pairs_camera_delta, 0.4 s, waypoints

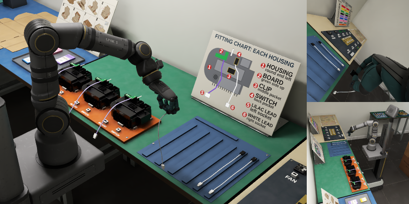R 51 37 1470, 7 86 51, 69 32 -65, 3, tips 15 27 91, 15 48 92, 5 37 53. Base. Camera 1079, -1 -84 -55

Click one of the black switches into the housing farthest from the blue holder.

position x=-123 y=-65 z=+99 rotation rx=-0.1 ry=-0.3 rz=+0.7 grip=-3 thumb thumb_x=+1 thumb_y=+8 thumb_z=-3 index index_x=+1 index_y=-7 index_z=-4 middle middle_x=+0 middle_y=+0 middle_z=+0 | base forward=+0 left=+0 turn_left=+0.0
